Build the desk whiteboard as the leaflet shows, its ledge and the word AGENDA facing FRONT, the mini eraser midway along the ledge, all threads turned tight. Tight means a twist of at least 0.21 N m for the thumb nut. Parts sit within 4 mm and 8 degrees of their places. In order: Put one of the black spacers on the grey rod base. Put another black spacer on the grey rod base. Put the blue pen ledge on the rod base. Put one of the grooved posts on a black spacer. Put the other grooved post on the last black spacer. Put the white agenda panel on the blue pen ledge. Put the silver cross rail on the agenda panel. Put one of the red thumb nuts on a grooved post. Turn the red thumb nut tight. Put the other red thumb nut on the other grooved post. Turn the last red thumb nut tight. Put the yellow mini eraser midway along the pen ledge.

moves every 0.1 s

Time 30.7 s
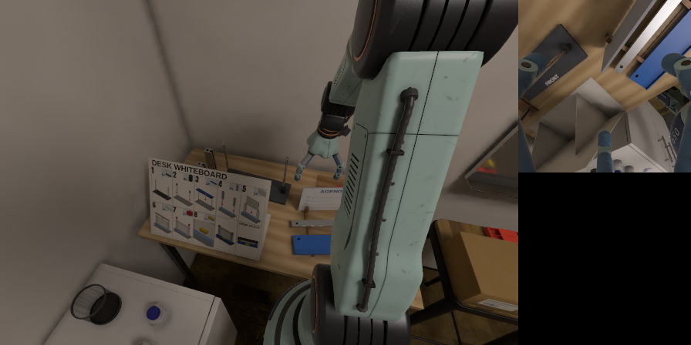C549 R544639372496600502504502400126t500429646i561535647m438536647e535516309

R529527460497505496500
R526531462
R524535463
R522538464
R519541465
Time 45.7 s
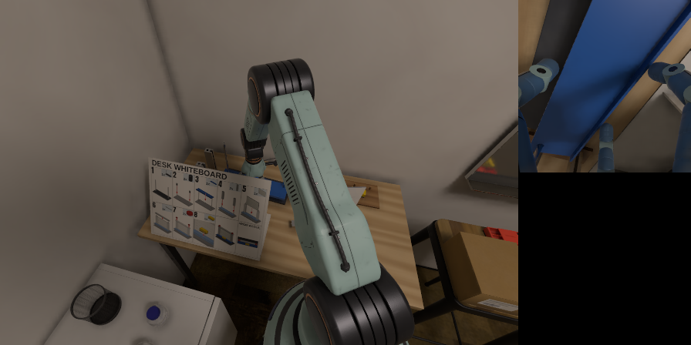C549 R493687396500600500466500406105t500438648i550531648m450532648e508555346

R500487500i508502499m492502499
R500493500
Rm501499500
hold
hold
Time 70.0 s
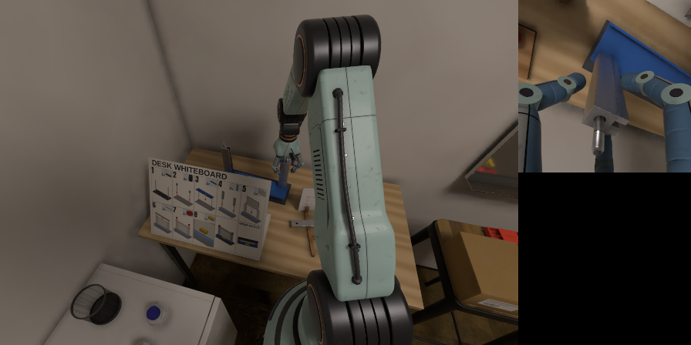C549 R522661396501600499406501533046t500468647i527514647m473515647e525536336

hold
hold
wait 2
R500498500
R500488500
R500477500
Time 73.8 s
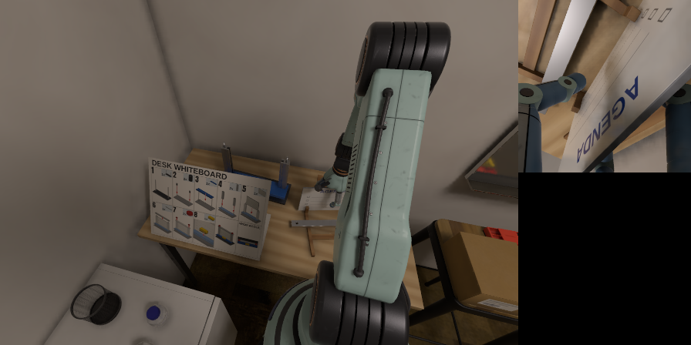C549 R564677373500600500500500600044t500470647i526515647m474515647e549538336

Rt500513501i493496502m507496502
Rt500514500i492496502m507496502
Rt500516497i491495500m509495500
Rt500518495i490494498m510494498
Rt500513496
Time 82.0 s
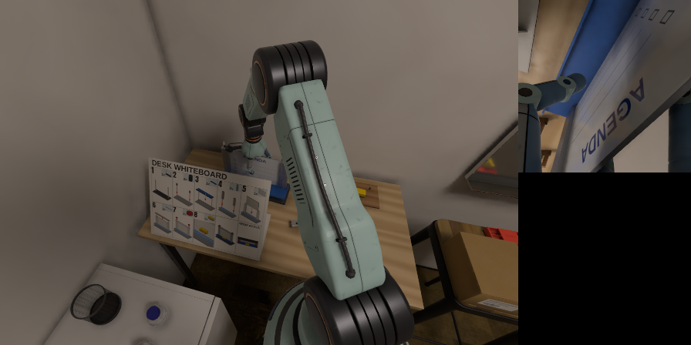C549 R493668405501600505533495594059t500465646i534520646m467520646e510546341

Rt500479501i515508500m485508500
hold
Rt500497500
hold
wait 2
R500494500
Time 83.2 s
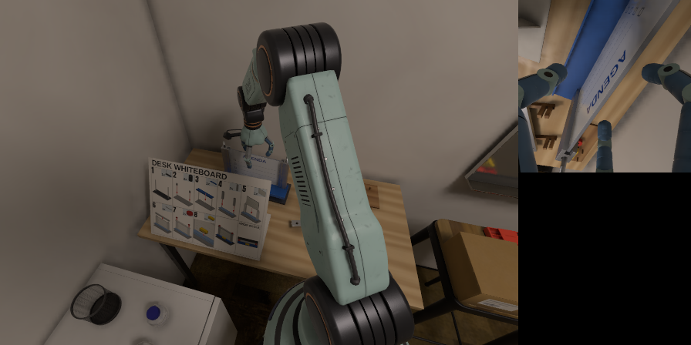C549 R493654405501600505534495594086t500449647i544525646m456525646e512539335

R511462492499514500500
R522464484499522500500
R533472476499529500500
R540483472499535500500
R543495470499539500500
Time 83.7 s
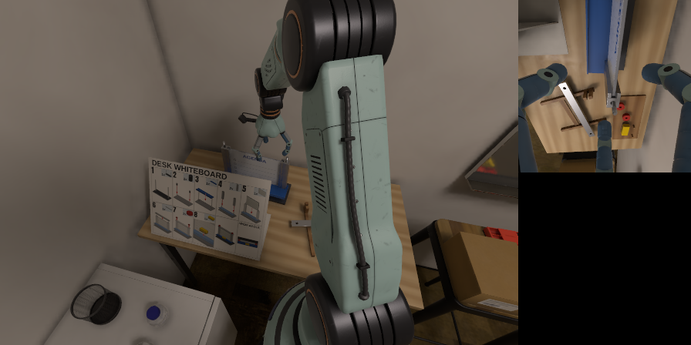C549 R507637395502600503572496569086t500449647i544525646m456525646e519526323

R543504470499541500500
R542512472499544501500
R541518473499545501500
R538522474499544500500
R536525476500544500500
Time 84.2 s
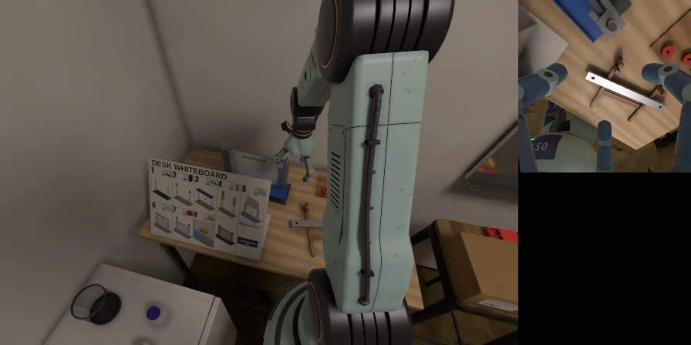C549 R529644380502600500600498496086t500449647i544525646m456525646e528521317

R535528477500545500500
R534531478500545500500
R532534479500544500500
R532536479500543500500
R531538479501541500500
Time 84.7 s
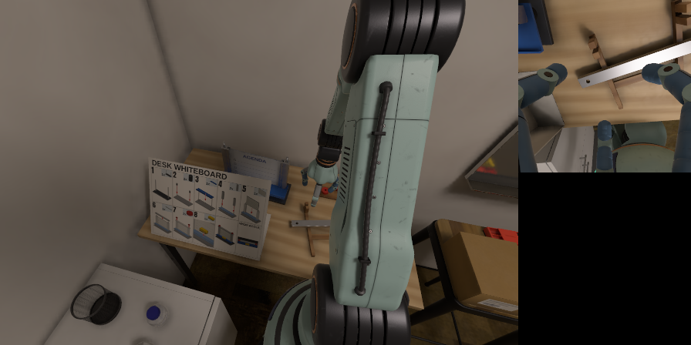C549 R547661368500600498564499423086t500449647i544525646m456525646e537525323

R531540480501540500500
R529540481501535500500
R527540483500530500500
R523535486500523499500
R516525490500515499500
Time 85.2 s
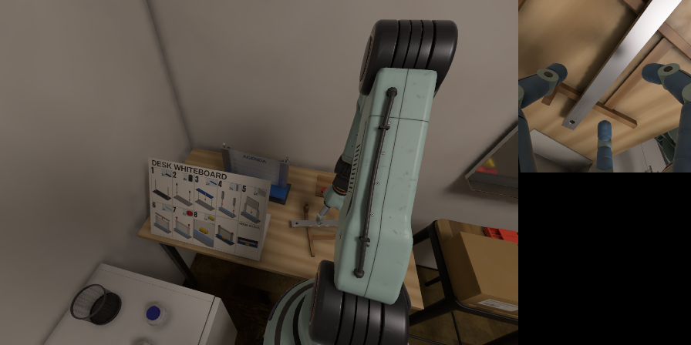C549 R563684358499600499505499400086t500449647i544525646m456525646e550537335

R509515494501507499500
R503506497
R500501499500500500500
hold
R500500500
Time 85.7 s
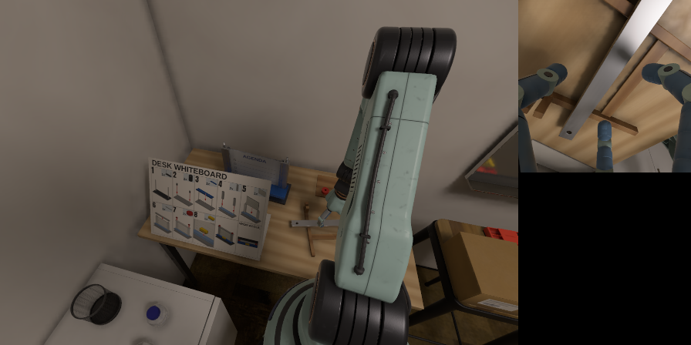C549 R565686357500600500500500400086t500449647i544525646m456525646e553540337

R500504500t500502500i497498500m503499500
R500510500t500508499i490494499m510494499
R500515500t500503500i496498500m504498500
R500517500t500510499i489494499m511493499
R500516500t500499501i503502501m497501501
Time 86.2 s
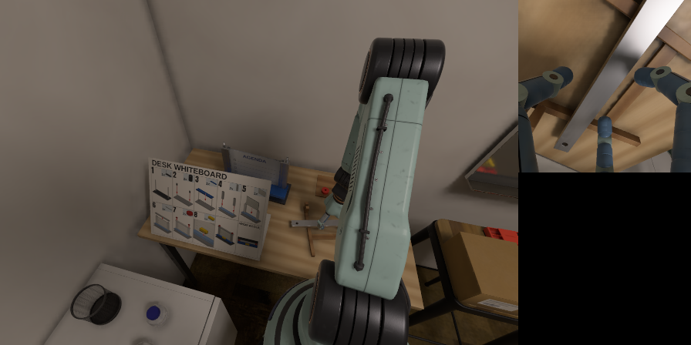C549 R565693356500600499501499400067t500457646i535520646m465520646e554544341

R500514500t500498500
R500509500
R500504500i502501500
hold
hold
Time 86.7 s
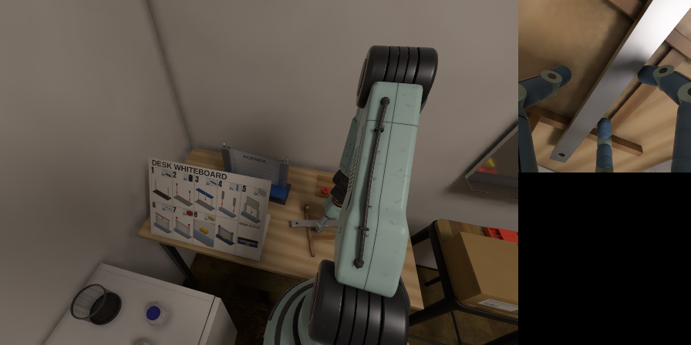C549 R565696356500600500501500400077t500453646i540523647m460523647e555548343

Rt500511501i492495500m509496500
Rt500505503
Rt500505503i492496500m508496500
Rt500507501
Rt500510500i497498499
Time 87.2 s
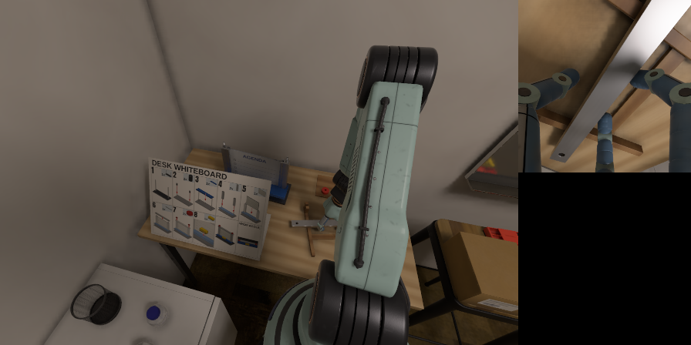C549 R565696356500600500501500400057t500464649i532519647m468519647e555548343

Rt500511499
Rt500511499
Rt500511499
Rt500510498
Rt500509498
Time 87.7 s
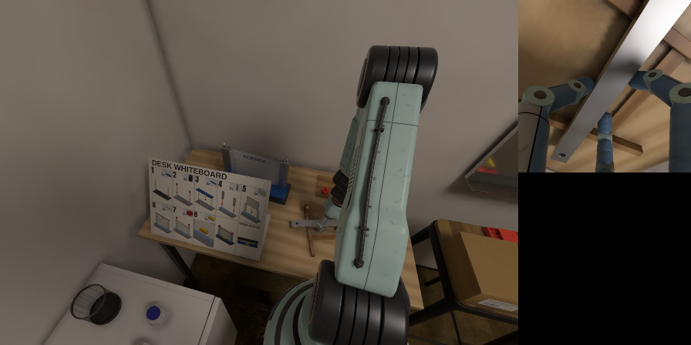C549 R565696356500600500501500400046t500479648i531518646m469519647e555548343

Rt500511497i501500500m500499499
Rt500511498i501499501m500498499
Rt500511497m501496498
Rt500512496i501495501m501493498
Rt500513494i500492500m501490498
Rt500514493i500490500m503489499
hold
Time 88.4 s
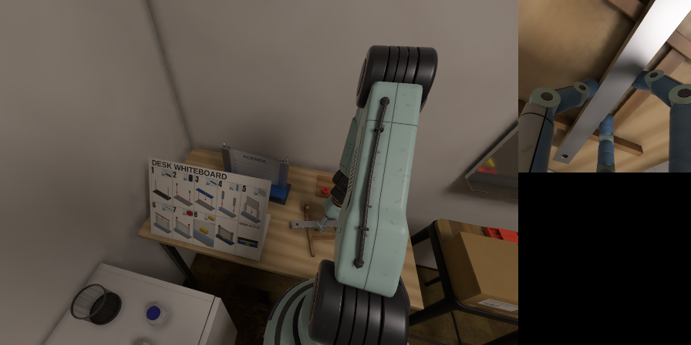C549 R565696356500600500501500400045t500484648i532520648m469521646e555548343

hold
R499488500
R499475501500499500500
R496462502500492500500
R492455504500484500500
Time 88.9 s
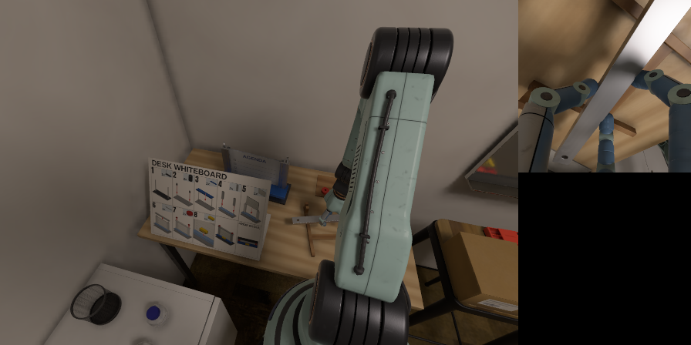C549 R564684357500600500509500400045t500483648i532520648m469521647e552540337

R488451507500477500500
R486451510500472500500
R483456512499470500500
R482461512499471500500
R481464514500471501500
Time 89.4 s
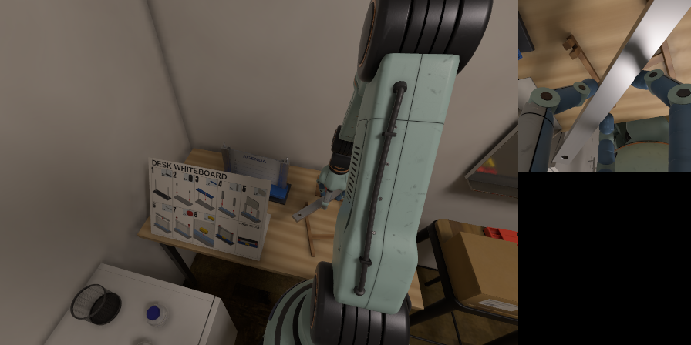C549 R556662362500600500553500415045t500483648i532520648m469521647e541524321

R480468514500471501500
R479470515500470500500
R478473514500471500500
R477475515500471501500
R477477516500470501500
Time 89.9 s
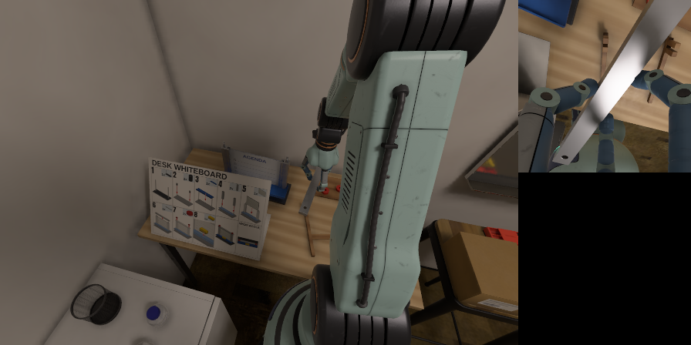C549 R543645371499600500592501461045t500483648i532520648m469521647e534519313

R476479517500470500500
R475480517500471500500
R474482517500471500500
R474483518500471500500
R473485519500471501500
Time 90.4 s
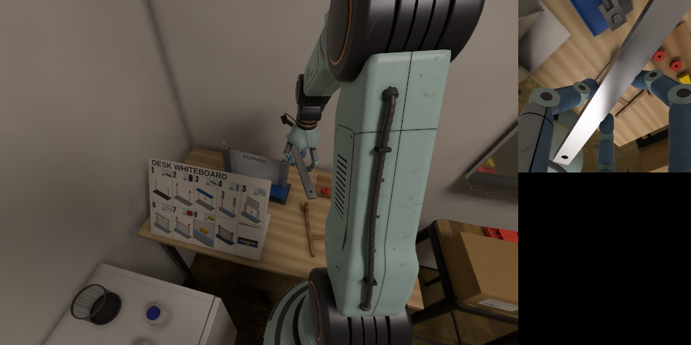C549 R529635381500600500599500516045t500483648i532520648m469521647e529518312

R472486519500471501500
R470488520500471500500
R468490522500470500500
R466492523500470501500
R465495524500471501500
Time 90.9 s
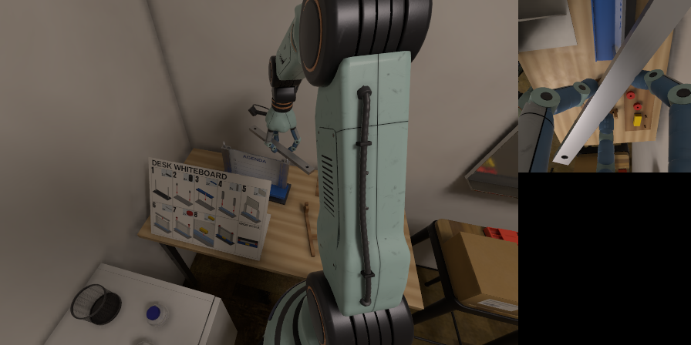C549 R512629392499600499575501566045t500483648i532520648m469521647e523522317

R463499526500471500500
R460505527500471500500
R463515525500475500500
R471523520500480501500
R484525512501487501500
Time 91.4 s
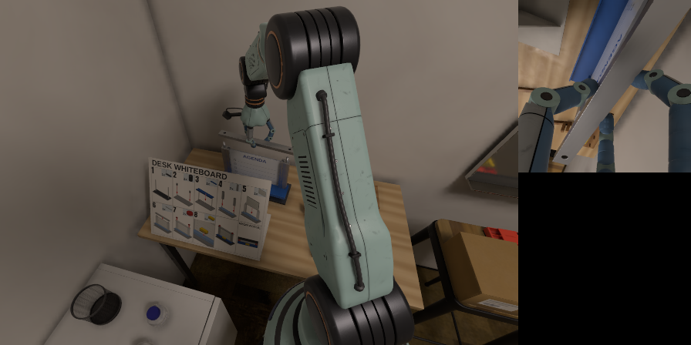C549 R494637404500600499538502593045t500483648i532520648m469521647e515533330

R494521505501494501500
R499512500
hold
hold
hold
R500500500
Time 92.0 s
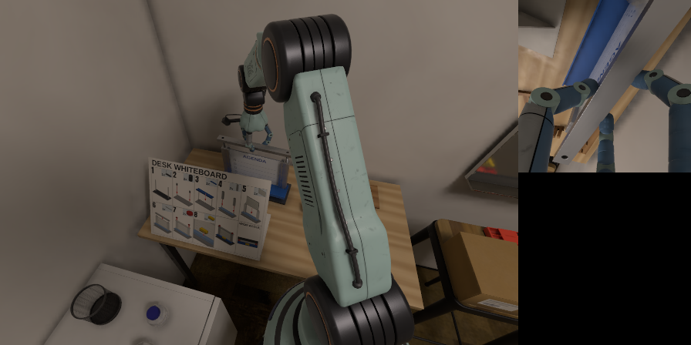C549 R493641405499600499535501594045t500483648i532520648m469521647e514535332

R500501500501500500500
R500503500502500500500
R501504500502500500500
R501505500
R500505500
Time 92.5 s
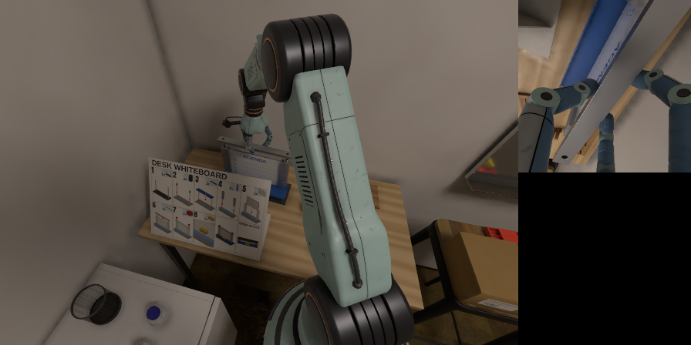C549 R493643405499600502535499594045t500483648i532520648m469521647e513535332

R500505500
R500504500
R500504500
R500504500
R500505500
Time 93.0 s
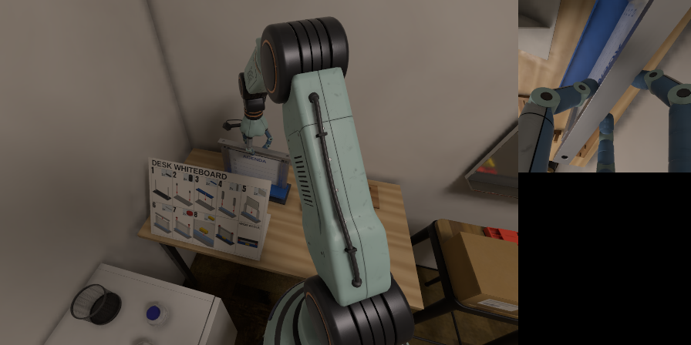C549 R493646405499600501535499594045t500483648i532520648m469521647e513536333

R500505500
R500505500
R500504500
R500504500
R500505500
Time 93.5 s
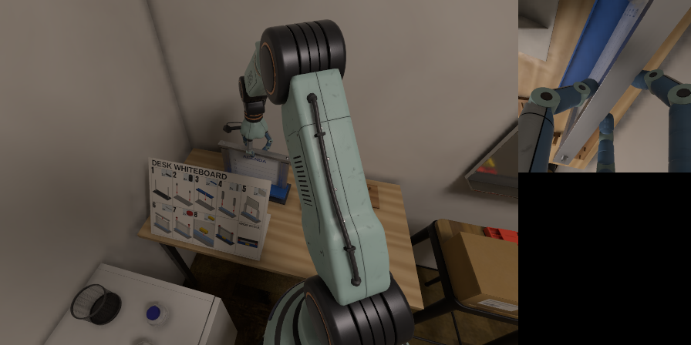C549 R493648405499600502535499594045t500483648i532520648m469521647e513537334

R500505500
hold
hold
hold
R500500500t500501499i500499499m500499500
Rt500499500i500499500m500500501
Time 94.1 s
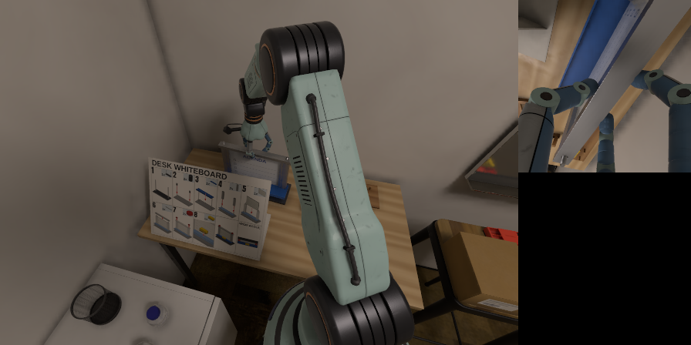C549 R493650405499600502535499594045t500483648i532520648m469521647e513538335

Rt500498500i502501500m498501500
Rt500497499i504502500m496502499
Rt500486499i509505499m490504499
Rt500471499i516508499m482508500
Rt500476499i510504499m487505500
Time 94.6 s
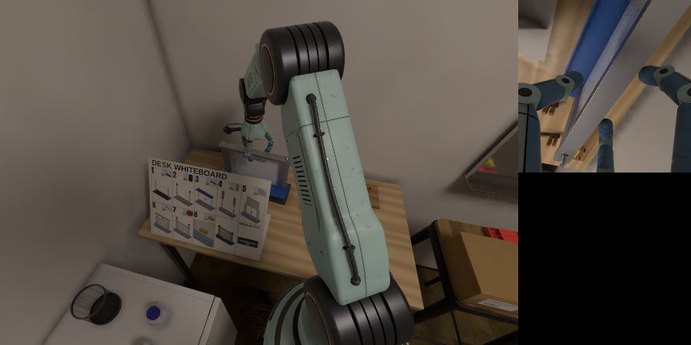C549 R493650405499600502535499594078t500460647i543526647m456527647e513538335

Rt500487499i502500499m495501500
Ri495497499m503497499
Ri495497500m507496500
Rt500501500i497498500m506496500
hold
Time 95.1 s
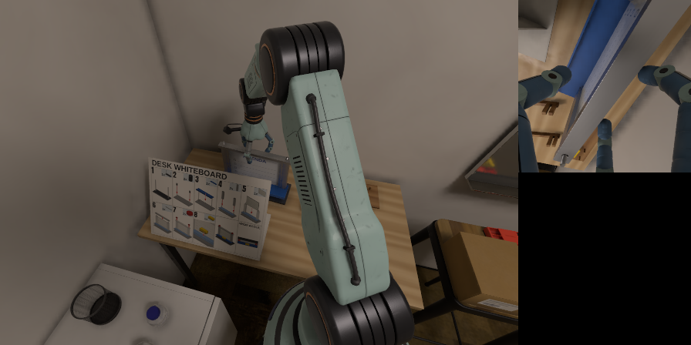C549 R493650405499600502535499594077t500454647i540524647m459524647e513538335

hold
hold
R500497500
R500491500
R500487500
R500488499
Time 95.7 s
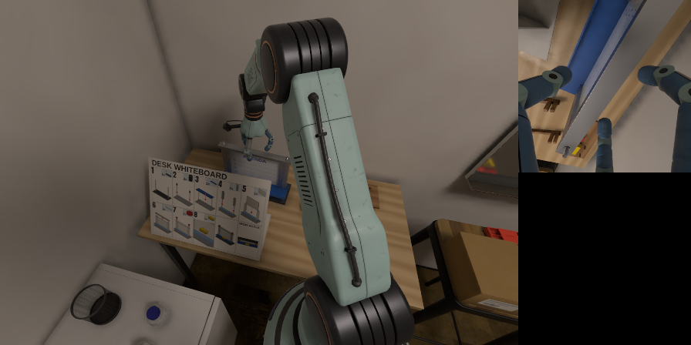C549 R493646405499600502535499594076t500454647i540523647m460523647e513537334

R500492500
R500496500
hold
hold
hold
R503489500t500512500i490494500m510494500
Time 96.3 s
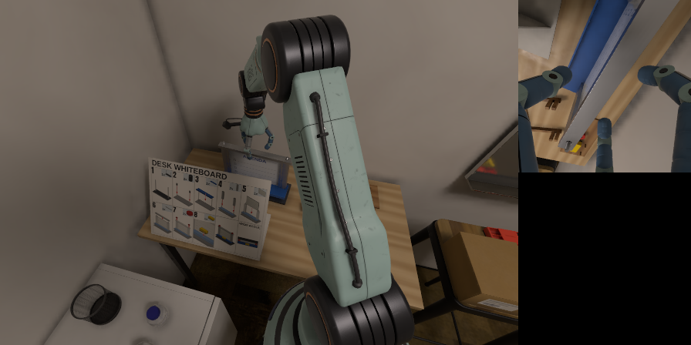C549 R493644405499600502535499594076t500454647i540523647m460523647e513536333

R508479499
R522477495t500511500i490494500m510494500
R535482493t500504499i494496499m506497499
R546492492500497500500t500502500i497498500m503498500
R551503491500494500500t500506499i494496498m507496498
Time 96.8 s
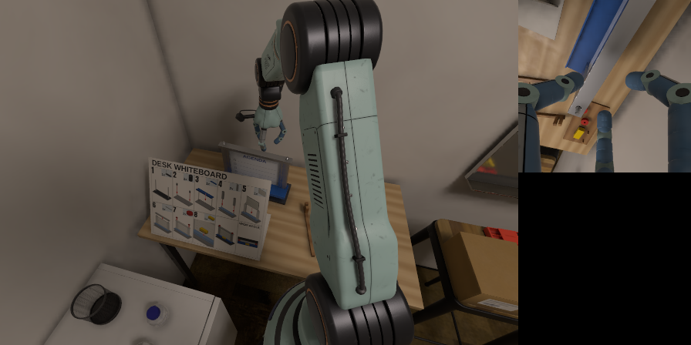C549 R507635403499600502533499594049t500467646i528516646m472516646e520529327

R552511492500492500500t500499500i499500500m500500501
R551516493499490499500t500499500m499501500
R551521494499489499500i502501501
R549524495499488499500
R547527496499487499500
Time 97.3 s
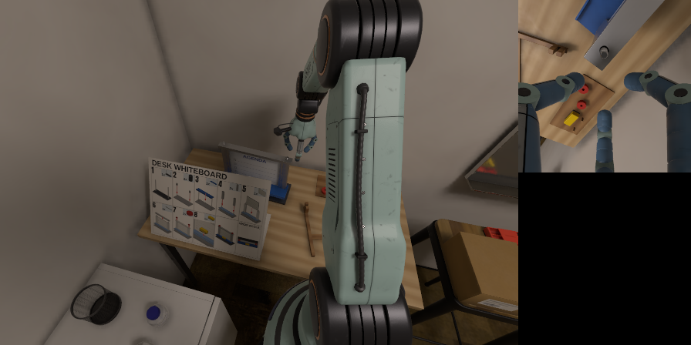C549 R535644399498600501515499599048t500468646i527516646m472516646e532529329

R546529497500487499500
R545531498500488499500
R544533498500488499500
R543535499500489499500
R541535500500490499500
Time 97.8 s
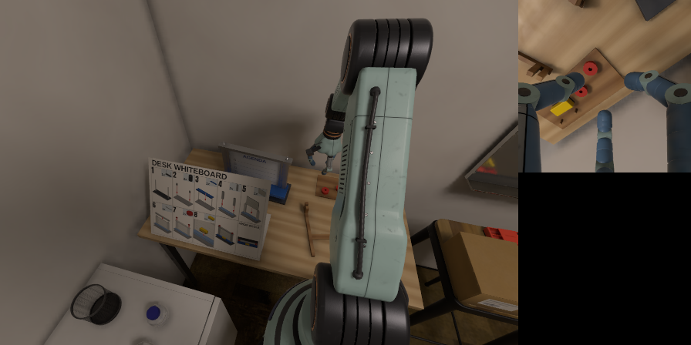C549 R559662398499600500492500600048t500468646i528516647m472516646e544538337

R540537501500492499500
R538538501500494500500
R536538502
R533535502
R525527502
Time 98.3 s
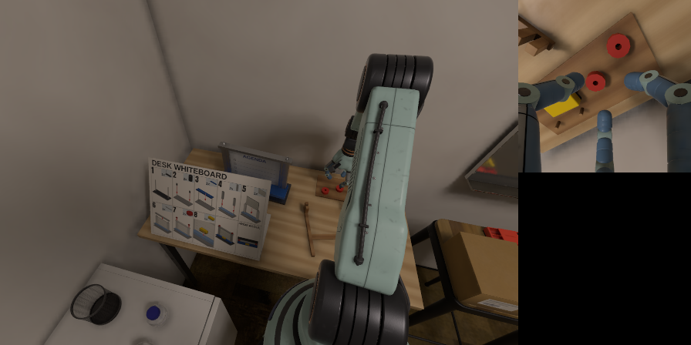C549 R579682398498600500483500599048t500468646i528516647m472516646e558554346

R516519501
R508510500
hold
hold
hold
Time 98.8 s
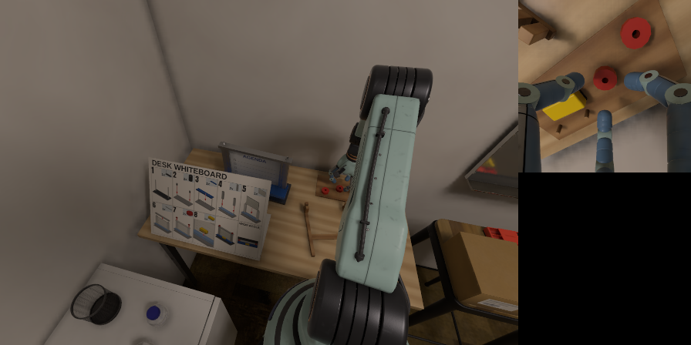C549 R584687399499600500483500599048t500468646i528516647m472516646e561558348

R499510501t500501500i498499500m501499500
R499520501t500504499i493496498m506497499
R500523500t500501500i498499500m501499500
R500519500t500504499i495497498m505497498
R500511500t500500501i500500501m501500500
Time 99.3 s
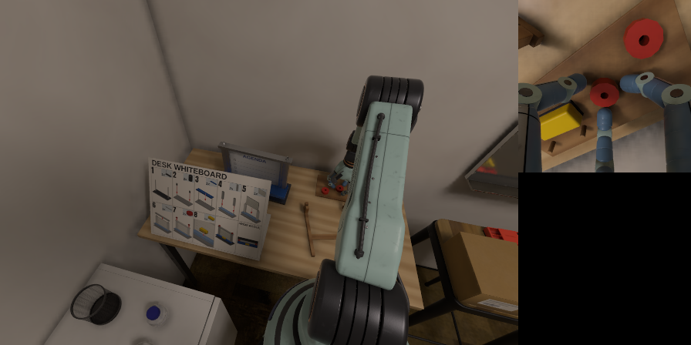C549 R584696399499600500483500599041t500470646i524514646m475514646e562564350

Rt500503499i495497499m505497499
Rt500500501i500500501m499500501
Rt500504499i496498498m504498499
R500500500t500503501i498499501m502499501
Rt500504500m502499501
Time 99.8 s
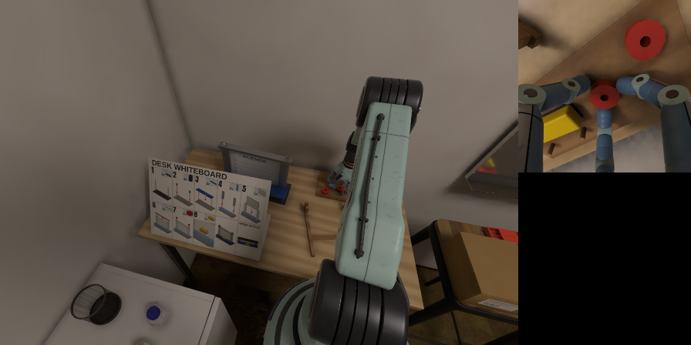C549 R584696399499600500483500599033t500474646i520511645m479512645e562565351

Rt500503501i498499502m502499502
Rt500504500i497498500m503498500
Rt500504500i496497500m504497500
Rt500501500i499499500m501499500
Rt500503499i495497498m505497498
Rt500507497i490495495m509495495
Rt500509496i488493494m512494494
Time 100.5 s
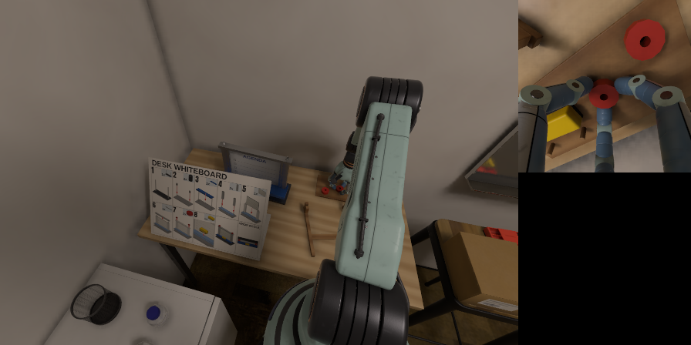C549 R584696399499600500483500599027t500478647i518510647m481511646e562565351

hold
hold
R500488500
R498475500500499499500
R491464501500496499500
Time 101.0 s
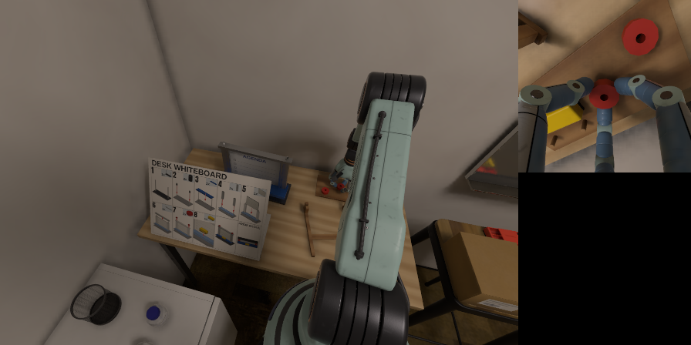C549 R584693399499600500483500599026t500478646i518510647m482510646e561561349

R482458502500491500500
R473456504499483500500
R466457505499476500500
R461461506500471500500
R458463506500468501500
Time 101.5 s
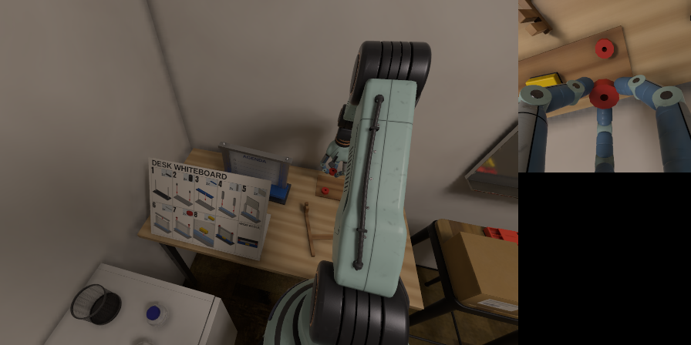C549 R568669401500600500450500586026t500478646i518510647m482510646e549545342

R456465506499465501500
R455467507499462500500
R454469507500460500500
R453471507500459501500
R451473507500457501500
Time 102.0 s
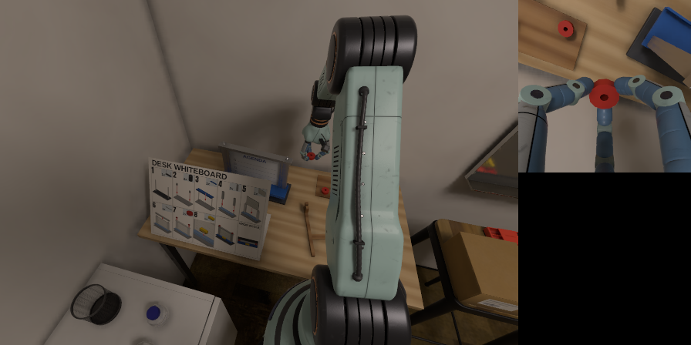C549 R546653404500600500408500539026t500478646i518510647m482511646e536536336

R451474507500456500500
R451475507500456500500
R450476507500455500500
R449478508500456501500
R449479508500457501500
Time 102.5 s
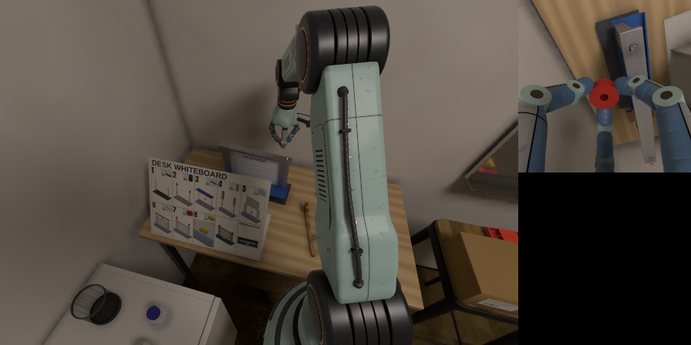C549 R516638408499600500413500450026t500478646i518510647m482511646e524533332

R449481508500458500500
R448482508500459500500
R447485507500461500500
R446487507500463501500
R445491508500466501500
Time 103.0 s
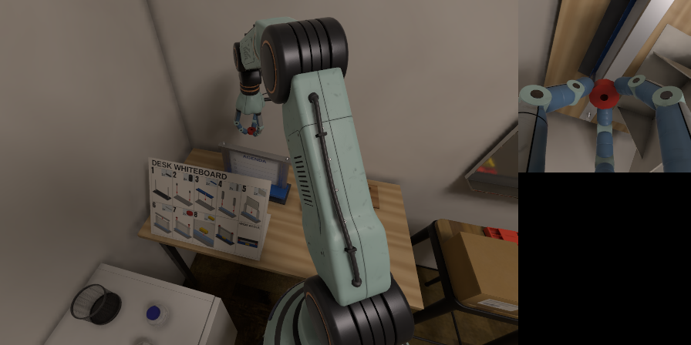C549 R488628412500600500471500404026t500478646i518510647m482511646e512537334

R446497508500470500500
R451506507500475500500i488494494m510495496
R460513506500480501500
R475518504500487501500
R489519502500493501500
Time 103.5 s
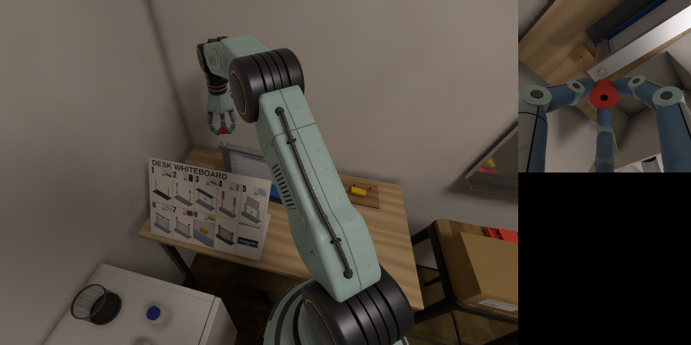C549 R465631415500600499512499401026t500479646i517510646m482511646e501549339

R497512501500497501500
hold
hold
hold
R500502500
